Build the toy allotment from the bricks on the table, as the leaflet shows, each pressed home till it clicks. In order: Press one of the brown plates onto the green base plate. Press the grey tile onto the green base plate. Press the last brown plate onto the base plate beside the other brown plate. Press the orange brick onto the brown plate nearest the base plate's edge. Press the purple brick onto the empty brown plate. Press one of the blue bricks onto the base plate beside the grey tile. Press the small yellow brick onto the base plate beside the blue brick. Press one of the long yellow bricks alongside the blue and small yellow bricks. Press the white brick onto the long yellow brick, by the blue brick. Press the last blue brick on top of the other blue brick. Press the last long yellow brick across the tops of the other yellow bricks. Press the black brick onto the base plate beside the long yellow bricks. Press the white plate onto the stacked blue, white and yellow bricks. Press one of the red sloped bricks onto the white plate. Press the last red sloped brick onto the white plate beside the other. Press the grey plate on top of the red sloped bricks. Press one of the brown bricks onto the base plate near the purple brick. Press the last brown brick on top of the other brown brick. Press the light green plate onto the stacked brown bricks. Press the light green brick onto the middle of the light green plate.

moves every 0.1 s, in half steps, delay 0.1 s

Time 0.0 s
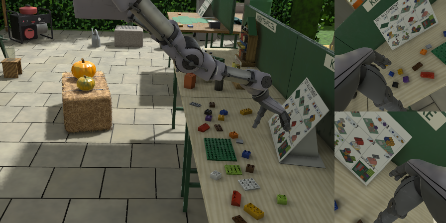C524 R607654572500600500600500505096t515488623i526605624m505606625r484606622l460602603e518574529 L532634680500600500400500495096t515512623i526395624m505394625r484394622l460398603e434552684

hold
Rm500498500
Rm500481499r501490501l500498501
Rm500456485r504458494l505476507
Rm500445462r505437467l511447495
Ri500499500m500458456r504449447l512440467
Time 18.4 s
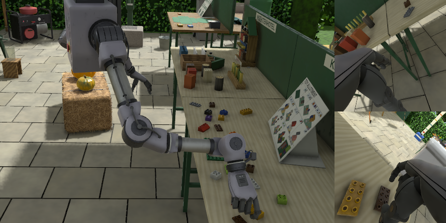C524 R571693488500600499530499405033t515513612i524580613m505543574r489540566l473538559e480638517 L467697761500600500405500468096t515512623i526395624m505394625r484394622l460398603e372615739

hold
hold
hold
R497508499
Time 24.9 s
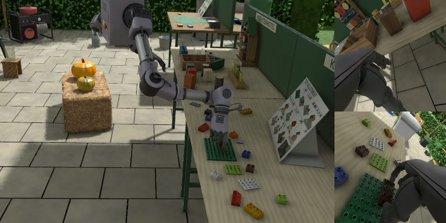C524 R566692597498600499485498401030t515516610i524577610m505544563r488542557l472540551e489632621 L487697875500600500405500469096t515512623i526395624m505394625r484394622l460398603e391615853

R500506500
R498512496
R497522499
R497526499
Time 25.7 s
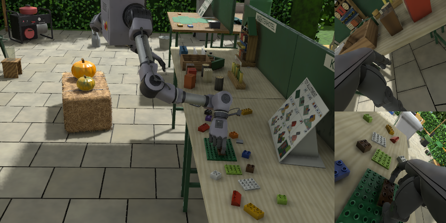C524 R566698596498600499485499401030t515516610i524577610m505544563r488542557l472540551e489636625 L487697875500600500405500469096t515512623i526395624m505394625r484394622l460398603e391615853

R500506500
R500506500
hold
hold
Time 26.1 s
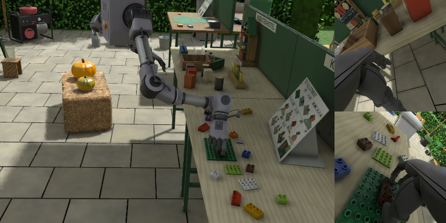C524 R566700596498600499485499401030t515516610i524577610m505544563r488542557l472540551e489637626 L487697875500600500405500469096t515512623i526395624m505394625r484394622l460398603e391615853

R498506501t503511498i499490498r500501499
R499510503t503517495i498484495m500500501r500501500l500500501
R497514503t503519495i498482494
R495520504502500499500m500501500
R491526506r500500499
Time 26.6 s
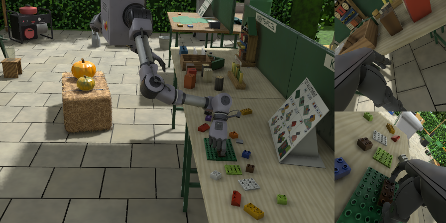C524 R566700596499600498485498401030t515516609i524577610m505544563r488543556l472540551e489637626 L487697875500600500405500469096t515512623i526395624m505394625r484394622l460398603e391615853

R490528508503500501500l500500499
R490530508t502519496i499482493
R490530508
hold
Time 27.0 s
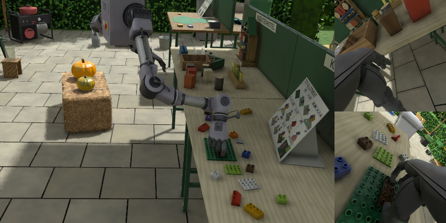C524 R566701596500600498485498401030t516516608i524577609m505545563r488543555l472540551e488638627 L488697875500600500405500469096t515512623i526395624m505394625r484394622l460398603e391615853

hold
hold
R489530509503498503500
R489532509
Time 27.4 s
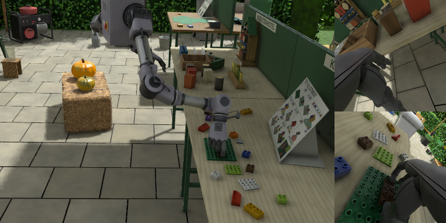C524 R566701597500600499485499401030t516517608i524577608m505545563r488543555l472540551e488638627 L488697875500600500405500469096t515512623i526395624m505394625r484394622l460398603e391615853

R487534512
hold
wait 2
R490526508
R494520507t501514499i499486497
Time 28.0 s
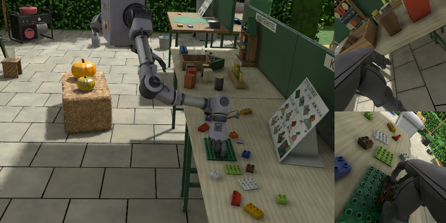C524 R566701597501600499485499401030t516517608i524578608m505545563r488543555l472540551e487638626 L488698875500600500405500469096t515512623i526395624m505394625r484394622l460398603e391615853

R496512506t500505500i499495500
R500506504t500499500i500500501
R502502504i500501502
R502500504
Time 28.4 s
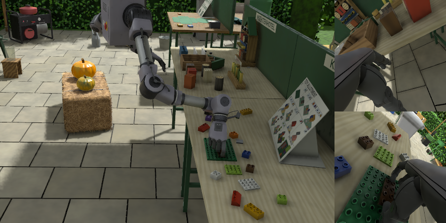C524 R566701597500600500485500401030t516517608i524578609m505545563r488543555l472540551e488637626 L487697875500600500405500469096t515512623i526395624m505394625r484394622l460398603e391615853

Rt500498500i500502503
R500500500t499495502i500504506
R500490500t499491507i500504508m500499503r500499503l500499502
R502478504t499501501i500498501m500498511r500497510l501498509
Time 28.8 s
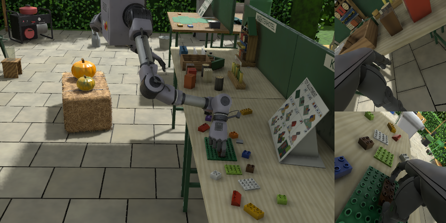C524 R566701597499600499485499401030t516516609i524577611m505545563r488543555l472540551e489637626 L487697875500600500405500469096t515512623i526395624m505394625r484394622l460398603e391615853

R512466519503504501500t500511496i499489494m500498508r500498508l501498507
R528456532500506500500t501522491i498480488m500500502r500500502l500500502
R550466553500510500500t502519493i499484491m500500497r500500497
R563486574500514500500t500496501i501505502m500500503r500499503l500500502
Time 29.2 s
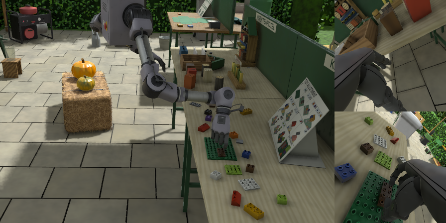C524 R569694600499600500483500401016t516524607i523567608m505543571r489541563l473538557e491636626 L487697875500600500405500469096t515512623i526395624m505394625r484394622l460398603e391615853

R570498588498514501500m500500505
R573502589497514499500
R567502580497514499500
R558504569497512499500
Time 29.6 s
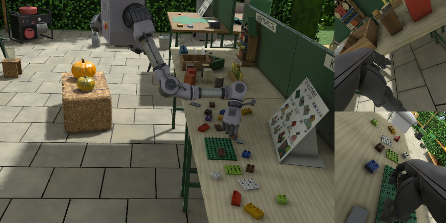C524 R584692619500600499472499404021t516521608i523572610m505544574r489540566l473538559e507645648 L487697876500600500405500469096t515512623i526395624m505394625r484394622l460398603e391615853

R546512555498508501500
R530522535500506500500
R513522516
R503514503
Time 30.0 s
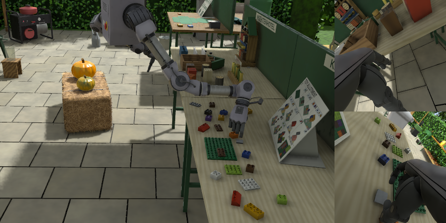C524 R593695629499600499467499406022t516520608i523572610m505544574r489540566l473538559e520643663 L487697875500600500405500469096t515512623i526395624m505394625r484394622l460398603e391615853

R499506498
R500502500
hold
hold
R499508498
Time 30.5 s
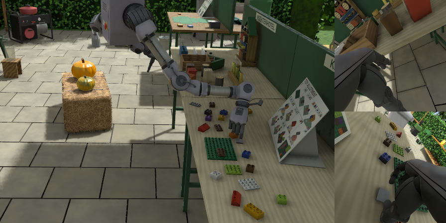C524 R593696629499600499467499406022t516520608i523572610m505544574r489540566l473538559e520643664 L487697875500600500405500469096t515512623i526395624m505394625r484394622l460398603e391615853

R499514498500498500500
R497524499
R497528499
R497528499
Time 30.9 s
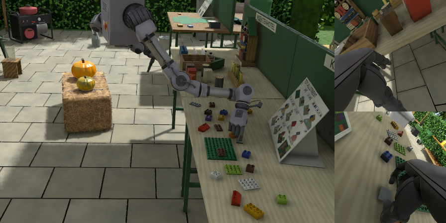C524 R593700629499600499467499405022t516520608i523572610m505544574r489540566l473538559e520643664 L487697875500600500405500469096t515512623i526395624m505394625r484394622l460398603e391615853

R500522500500498500500
R500518500
R500512500
hold
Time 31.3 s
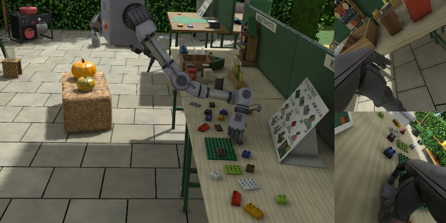C524 R593704629499600499468499405022t516520608i523572610m505544574r489540566l473538559e521643666 L487697875500600500405500469096t515512623i526395624m505394625r484394622l460398603e391615853

hold
Rt500502500i500498500
Rt500505500i500495500
hold
Ri500495500
Rt500500501i500498500
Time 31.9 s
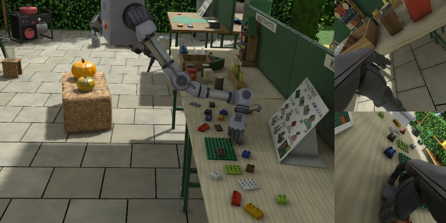C524 R593704629500600499468499405017t516524608i523568609m505544574r489540566l473538559e521643666 L487697875500600500405500469096t515512623i526395624m505394625r484394622l460398603e391615853

Rt500499500m500500499r500500499
Rt501502499i500496498m500500497r500500498l500500498
Rt501504499i500495498r500500497
Rm500500497r500500497l500500497
Rt500506499i499494498m500500497r500500497
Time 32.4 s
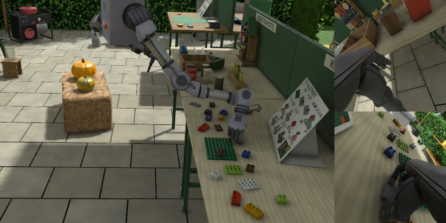C524 R593705629499600499468499405016t516524608i523566609m505544572r489540565l473538558e521643666 L487697875500600500405500469096t515512623i526395624m505394625r484394622l460398603e391615853

Rm500500497r500500497l500500498
Rt500506499m500500497r500500497l500500498
Rm500500497r500500497l500500498
hold
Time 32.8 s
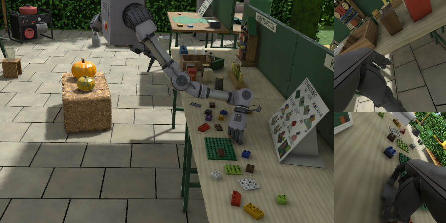C524 R593704629499600499468499405015t515525608i523566609m505544568r489540560l473538555e521643666 L487697875500600500405500469096t515512623i526395624m505394625r484394622l460398603e391615853

R500500500m500500497r500501498l500501498
R500496500
R500492500
R500486500t501507498i499493498m500501498r500501499l500501498
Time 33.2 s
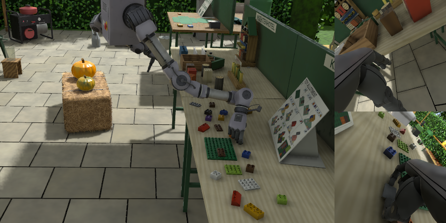C524 R593704629499600499468499405015t515525608i523566609m505544565r488541558l473539553e521643666 L487697875500600500405500469096t515512623i526395624m505394625r484394622l460398603e391615853

R500478500
R499470498
R490462496500494500500r500501499l500501499
R477456492500488500500
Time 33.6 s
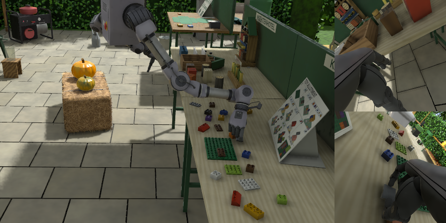C524 R593701629499600499468499405015t515525608i523565610m505545563r488542557l472540551e520643664 L487697875500600500405500469096t515512623i526395624m505394625r484394622l460398603e391615853

R465470488498482501500
R461486488500478500500
R467496492500482500500
R478498494500488500500
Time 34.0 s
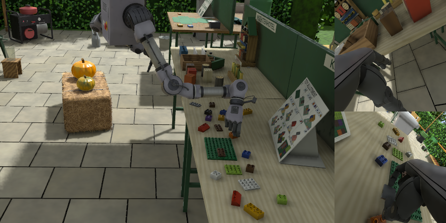C524 R586693627500600498480498402015t515525608i523565610m505545563r488542556l472540550e509647656 L487697875500600500405500469096t515512623i526395624m505394625r484394622l460398603e391615853

hold
hold
hold
hold
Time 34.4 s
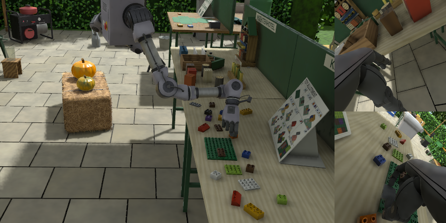C524 R584693626500600498485498401015t515525608i523565610m505545563r488542556l472540550e505648653 L487697875500600500405500469096t515512623i526395624m505394625r484394622l460398603e391615853

hold
R499502498
hold
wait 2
B496501500
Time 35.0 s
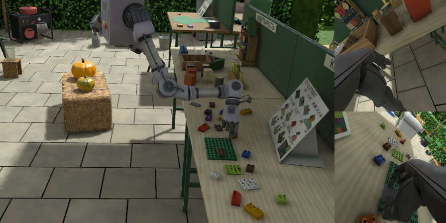C524 R584693626500600498485498401015t515525608i523565610m505545563r488542556l472540550e505648653 L487697875500600500405500469096t515512623i526395624m505394625r484394622l460398603e391615853

B484504500
B468508499
B455511499
B452512499
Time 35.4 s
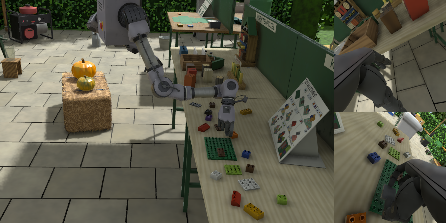C524 R575693625500600498485498401015t515525608i523565610m505545563r488542556l472540550e499648652 L479697875500600500405500469096t515512623i526395624m505394625r484394622l460398603e385615853

B456511499
B470508499
B488504500
hold
